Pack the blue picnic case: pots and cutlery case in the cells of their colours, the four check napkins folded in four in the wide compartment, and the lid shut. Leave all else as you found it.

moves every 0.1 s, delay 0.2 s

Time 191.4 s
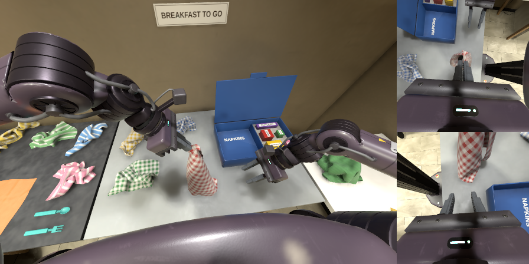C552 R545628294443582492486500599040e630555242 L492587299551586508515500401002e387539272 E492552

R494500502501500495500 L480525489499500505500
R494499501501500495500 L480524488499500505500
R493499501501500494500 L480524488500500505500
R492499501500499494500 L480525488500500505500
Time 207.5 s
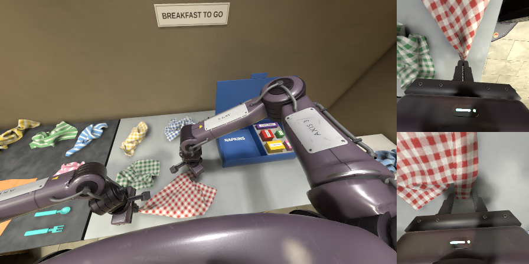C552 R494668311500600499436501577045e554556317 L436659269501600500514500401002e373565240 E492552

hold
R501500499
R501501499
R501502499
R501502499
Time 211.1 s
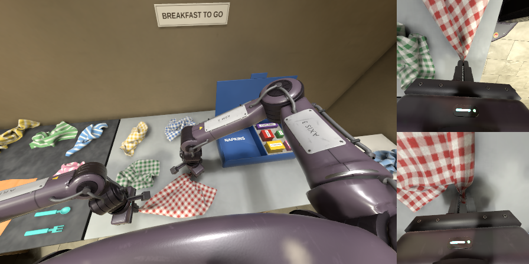C552 R494669312500600500436500577015e554557317 L436659269501600500514500401002e373565240 E492552

hold
R502502498500500500497
hold
R502502498500500500497
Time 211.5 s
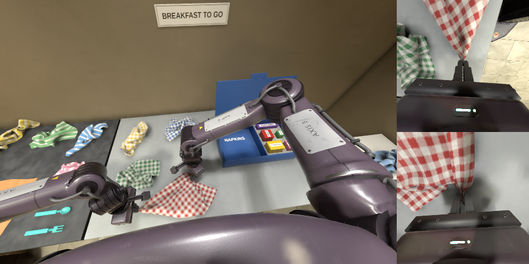C552 R493669312500600499436500577009e554557317 L436659269501600500514500401002e373565240 E492552

hold
hold
R502501498499500500507
hold
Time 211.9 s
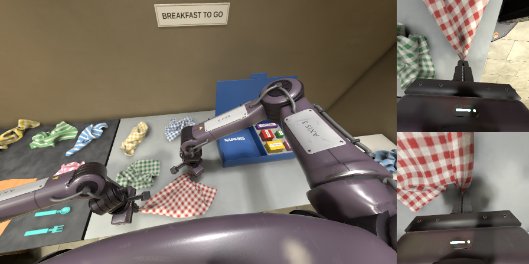C552 R493669312500600500436500577003e554557317 L436659269501600500514500401002e373565240 E492552

hold
R502502498
hold
hold
hold
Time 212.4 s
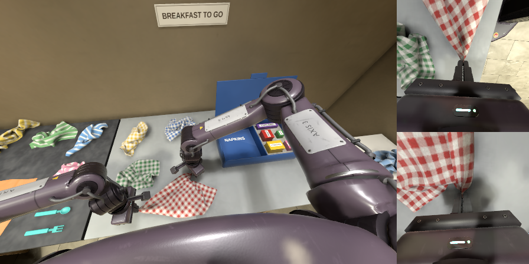C552 R493669312500600500436500577003e555557317 L436659269501600500514500401002e373565240 E492552

hold
R506490500500503500490 L503492508
R510479501500505500500 L505484516
R510474503500505500500 L507482519
R510474503500505499500 L507482519
R509473503500505499500 L506482519500499501500e506490523
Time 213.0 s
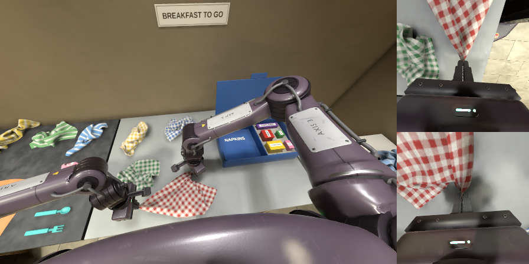C552 R496664312500600500439500579003e558554317 L437656272501600500514500401002e373565243 E492552

R509473502500506500500 L506482518e505485523
R510473503500506500500 L507481518e507484522
R511472503500505500500 L507480518e506478520
R512470503499505502500 L507475519500500498500e504475513
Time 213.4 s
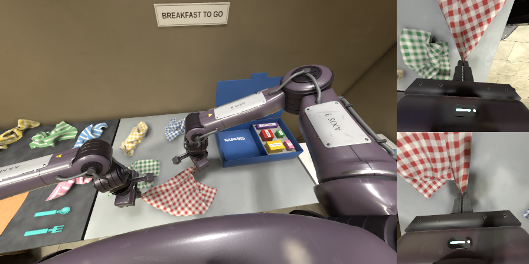C552 R499652314500600500446500584003e564547316 L440648281500600500515500401002e376561252 E492552

R513468502498506504500 L508471519500500495500
R513466501498507505500 L509468518501500494500e503473501
R513465501498506505500 L508467519501500495500e504466503
R514466502498506505500 L508466520501500495500e505471502
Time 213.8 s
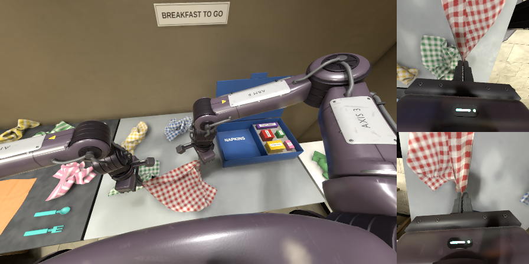C553 R504639315497600498453500589003e574540313 L442637290504600500515500401002e377552257 E492552

R514466503498506505500 L508466519501500495500e505474500
R513465503498506505500 L508466519501500495500e506474500
R513465502497507505500 L508467519501500494500e506480500
R513466501497507505500 L508467518501500494500e505483499
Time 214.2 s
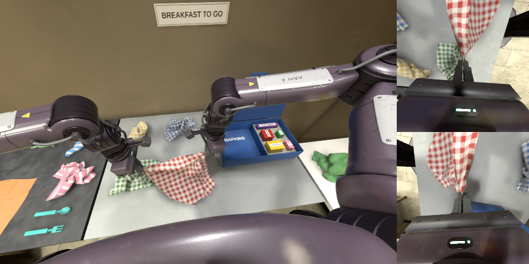C552 R510624317489599496462499593003e588535307 L445622299511599502515500401002e378538257 E492552

R513467501498506505500e520486481 L507467516501500495500e505484500
R512469501499505504500e516482481 L507470510500500495500e503488499
R510470501499505504500e514490484 L507472505500500495500
R509471500499505504500e514495485 L506472502501500496500
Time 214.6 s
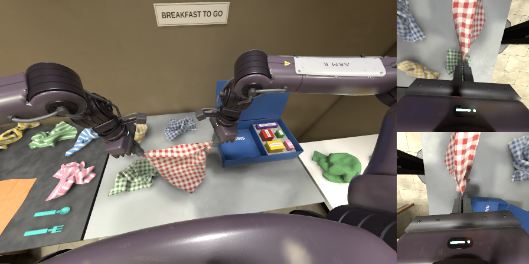C553 R515608318481598494472500596003e599530299 L448607307520598503514500401002e380530256 E492552

R509472500499504504500e512492484 L505473500501500496500e500490493
R509472501499504504500e511490484 L505473500501500495500e501488492
R509472500499505505500e510493485 L506473500500500495500e501491494
R509472500499505505500e510492483 L506474499500499496500e501494496
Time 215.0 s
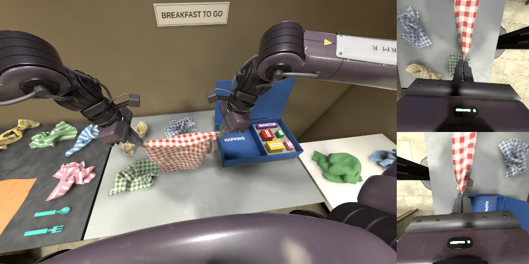C553 R520595318474596494479500598003e606526291 L451595309527596504514500401002e380526253 E492552

R508474500499504504500e507493485 L506476499501500496500e501495497
R505484500e503496493 L503485499
R501495499 L500495499500500499500
R499499499500500500500
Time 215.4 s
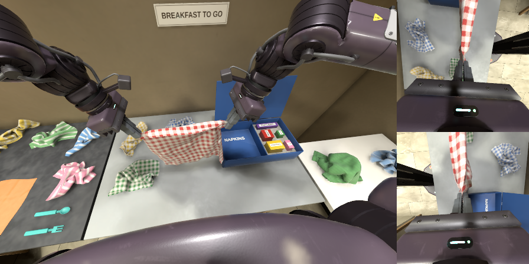C552 R523583319467594495486500599003e611523283 L454583310533594505515500401002e380523250 E492552

hold
R500500499
hold
L501499498
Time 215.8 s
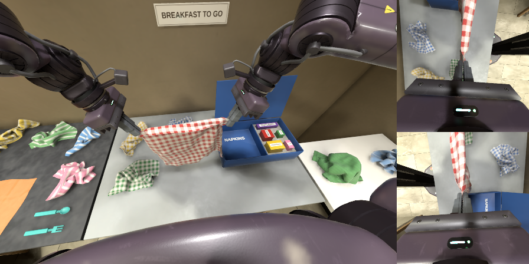C552 R524582319466594495486500599003e611522283 L454582310534594505514500401002e380522250 E492552

R500500498
R500500498 L500500498
hold
hold
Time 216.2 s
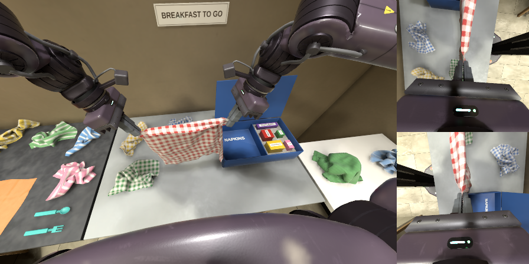C552 R524582319466594495486500599003e611522283 L454582310534594505514500401002e380522250 E492552

hold
hold
hold
hold
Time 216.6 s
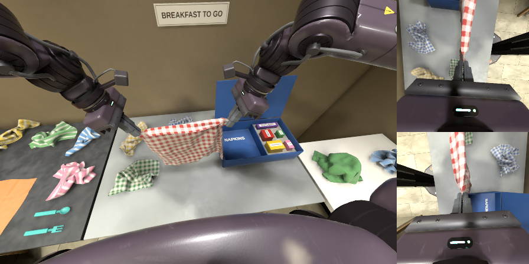C552 R524582319466594495486500599003e611522283 L454582309534594505514500401002e380522250 E492552

hold
hold
hold
hold
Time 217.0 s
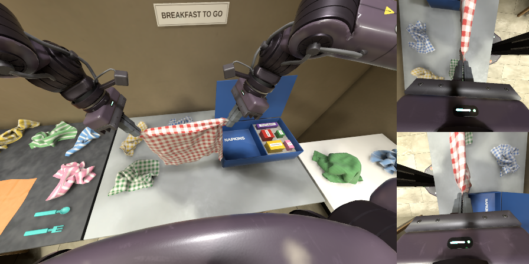C552 R524582319466594495486500599003e611522283 L454582309534594505514500401002e380522250 E492552

hold
hold
hold
hold
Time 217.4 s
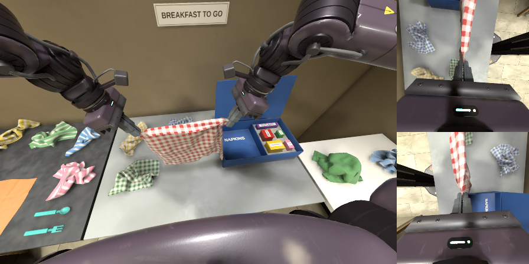C552 R524582319466594495486500599003e611522283 L454582309534594505514500401002e380522250 E492552

hold
hold
hold
hold
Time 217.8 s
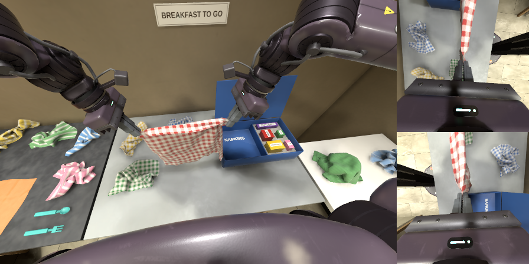C552 R524582319466594495486500599003e611522283 L454582309534594505514500401002e380522250 E492552

hold
hold
hold
R499499507 L498499507
R499499516 L497499515
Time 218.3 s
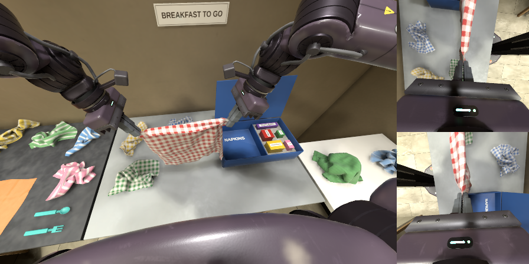C552 R524582319466594495486500599003e611522283 L454582309534594505514500401002e380522250 E492552

R499500521 L496500519
R498501520 L496500519
R498500519 L496499518
R499499518 L496499516
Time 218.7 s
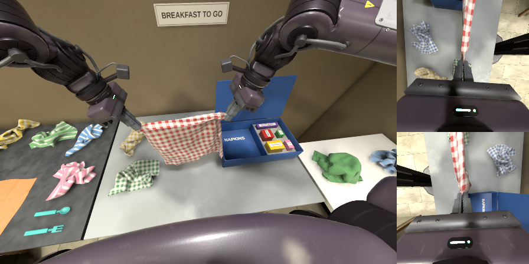C552 R523582327466594494486501599003e608521286 L452582316534594504514500401002e382521253 E492552

R499499517 L496499516
R498499517 L496500517
R498500518e486493509 L496501517500500501500
R499502518501500498500 L496502517500500503500e514491514
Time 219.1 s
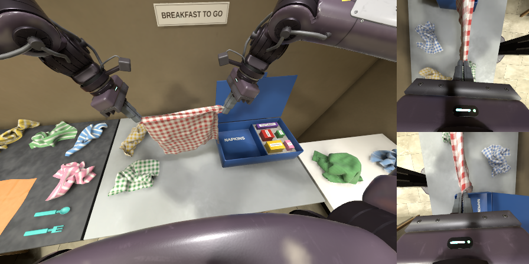C552 R522582335466594495486501599003e604520289 L450582325534594505514500401002e385520257 E492552

R499502517501500497500 L497502517500500503500e516487512
R499502517501500497500 L497501516500499503500e517486511
R498501517501500497500 L496501516500499503500e517490513
R498502516501500497500 L496502516500500503500
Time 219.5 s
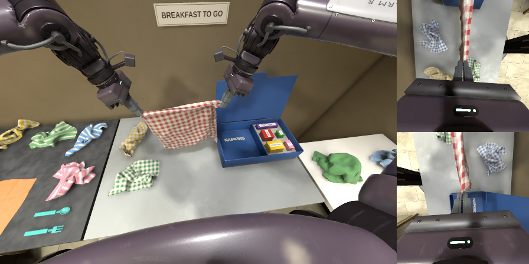C553 R521583343469595495485501599003e598517293 L449583333531595504514500401002e390517262 E492552

R499502516501501497500 L496503516500500503500
R499502515 L496502515500500503500
R500501509500500499500 L498501508
L499500501
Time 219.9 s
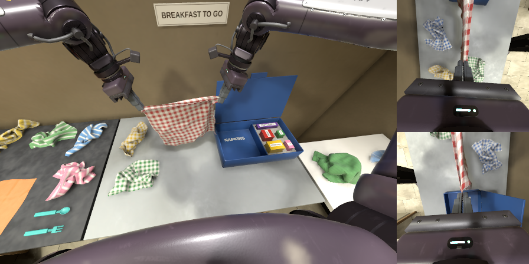C553 R520584351473596496486500599003e590515297 L447584340527596504514500401002e396514267 E492552

hold
hold
hold
hold
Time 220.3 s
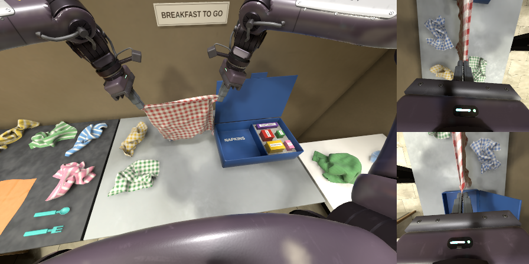C553 R520585353474596496485500599003e588515298 L447585342526596504514500401002e398513269 E492552

hold
hold
hold
hold
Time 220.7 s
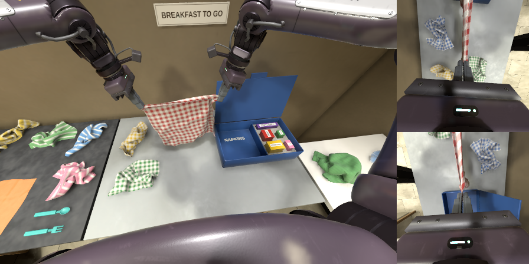C553 R520585353474596496485500599003e588515298 L447585342526596504514500401002e398513269 E492552

hold
hold
hold
hold
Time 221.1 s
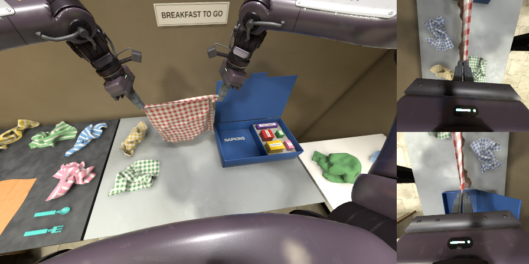C553 R520585353474596496485500599003e588515298 L447585342526596504514500401002e398513269 E492552

hold
hold
hold
R501499498
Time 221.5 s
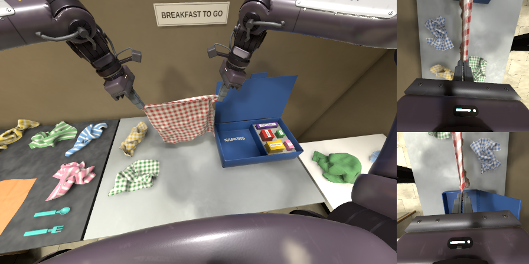C553 R520585353474596496485500599003e588515298 L447585342526596504514500401002e398513269 E492552

hold
hold
hold
hold
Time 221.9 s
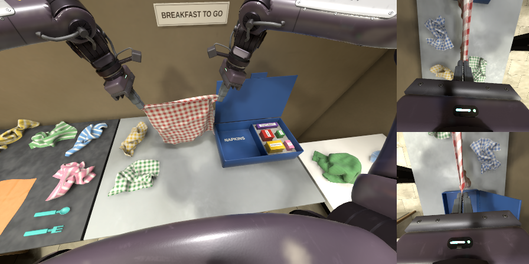C553 R520585353474596496485500599003e588515298 L447585342526596504514500401002e398513269 E492552

hold
hold
hold
hold
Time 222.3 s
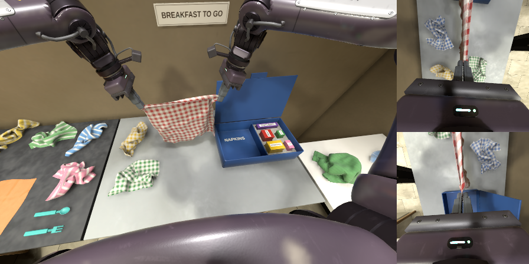C553 R520585353474596496485500599003e588515298 L447585342526596504514500401002e398513269 E492552

hold
hold
hold
hold
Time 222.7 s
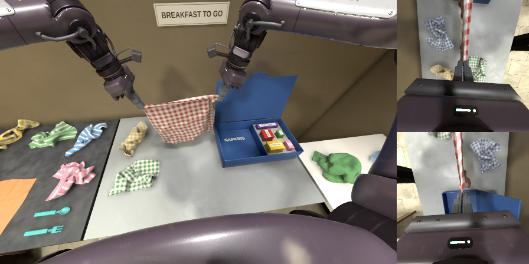C553 R520585353474596496485500599003e588515298 L447585342526596504514500401002e398513269 E492552

hold
hold
hold
hold
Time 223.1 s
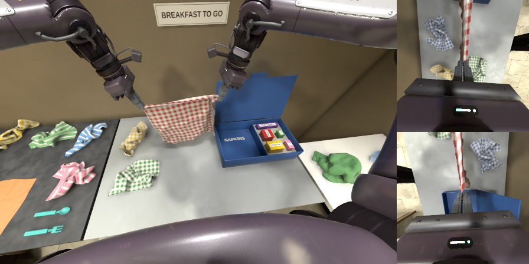C553 R520585353474596496485500599003e588515298 L447585342526596504514500401002e398513269 E492552

hold
R500506500500501499500 L499506500500499502500
R500513502 L499513502
R500517502500500498500 L500517502500500502500
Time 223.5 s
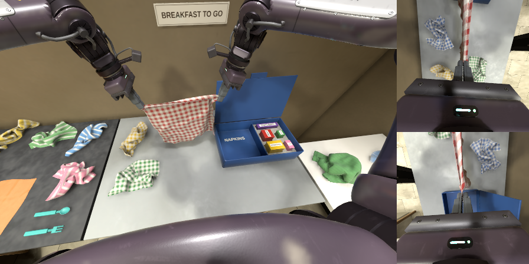C553 R519585353474596496486500599003e588515298 L447585342526596504514500401002e398513269 E492552

R501517500501500498500 L500518500
R501517494 L500517494500500502500
R502516488501500499500 L501517488
R503517484500500498500 L502517484500500502500
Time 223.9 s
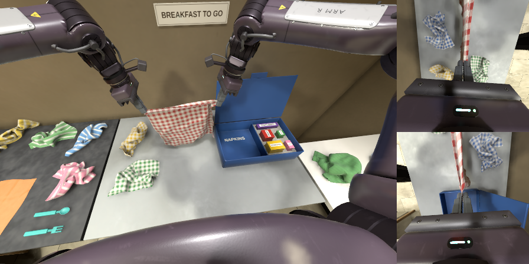C553 R519593354477597497486500599003e587517300 L447593343524597503514500401002e399516271 E492552

R502517483 L502518483e496504499
R502518483500500499500 L502519483499499502500e496505499
R503519483500500498500e505505500 L502519483e495507500
R503520481500500498500e505505500 L502520481500500502500
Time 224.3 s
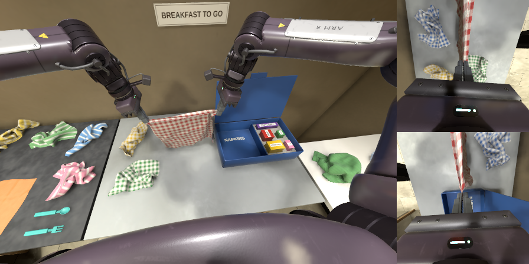C553 R520601348478598497486500599003e590521300 L448601337521598503514500401002e396518271 E492552

R503520479501500498500e505507500 L502520479500500502500
R503521478501500498500e505508500 L502521477500500502500
R503521478500500498500 L502521477499500503500
R504522478500500498500 L503521478499500503500
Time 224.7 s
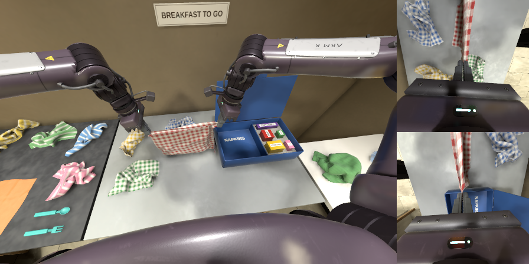C553 R521610340482598498486500599003e594523299 L449610329519598503515500401002e392522269 E492552

R504522478500500498500 L503522478500500502500
R503521478500500498500 L503522478500500502500
R503521477500500498500 L502521478500500502500
R503521477500500497500 L502521477500500502500
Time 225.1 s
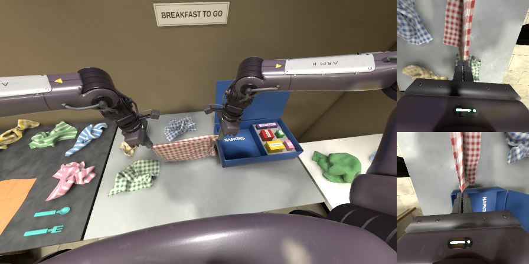C553 R523620330485599498486500599003e596527299 L450620320515599502515500401002e390525269 E492552

R503521478501500497500 L502521477499500503500e501506505
R503521478501500498500 L503521478499500503500e503505507
R504521478500501498500 L503521478500500502500e503507506
R504521478500500498500 L503521477500500502500
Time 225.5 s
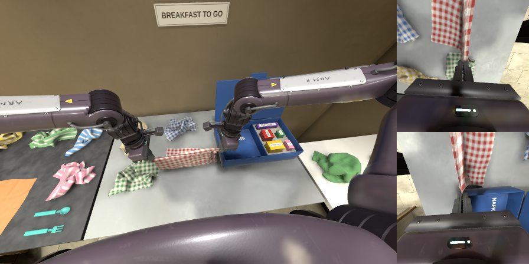C552 R524630321489599498486500599003e597531301 L452630310511599501515500401002e389529270 E492552

R503521477501500497500e495505506 L503521477500500503500
R503520477501500497500 L502521477499500503500
R503520477500500497500 L502520478499500503500e499520507
R503521477500500498500e497520506 L503520477500500503500
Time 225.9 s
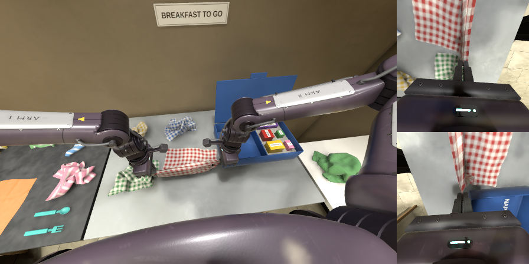C552 R525640311492600499486500599003e596535303 L453640300507600501515500401002e389532272 E492552

R503521477500500498500e497523506 L503521477500500503500
R504520477500500497500e493518507 L503520477500500503500e503522508
R504520477501500497500 L503520477500500503500e501525506
R503519477501500497500 L502520477499500502500
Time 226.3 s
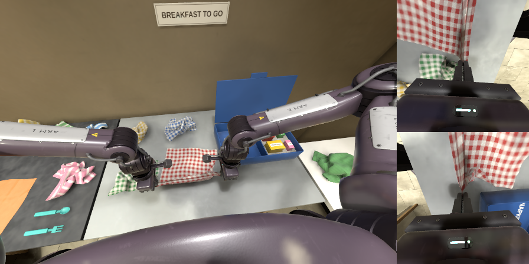C552 R527649301496600499486500599003e594542305 L454649291503600500515500401002e391540276 E492552

R503518478e493520506 L502519477499500502500
R503516479500500499500 L503516478500500502500
R504514479e500521500 L503513479e501517501
R503512480e500519499 L503512480e498521497
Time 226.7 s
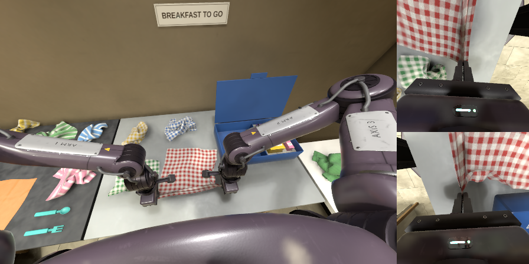C552 R528658292500600500486500599003e590549308 L456658281500600499515499401002e393549279 E492552

R503511480e502519497 L503512480
R503511480e503520496 L502511480
R503511481e501518497 L502510481e499516497
R502506489e499509498 L502506488
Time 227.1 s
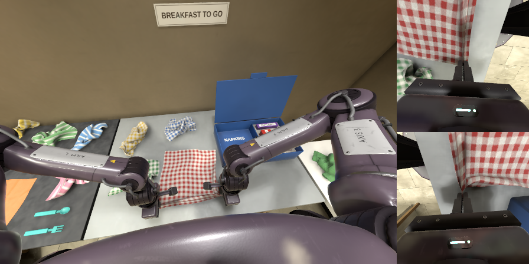C552 R530664283500600500486500599003e590558308 L457664272499600500515500401002e393558279 E492552

R500501496e500503499 L500502496
hold
hold
hold
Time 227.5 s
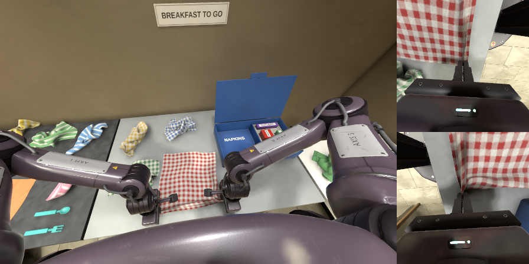C552 R530666279500600500486500599003e590563307 L458666269499600500515500401002e393562279 E492552

hold
hold
L499500500
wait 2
L500499499
hold
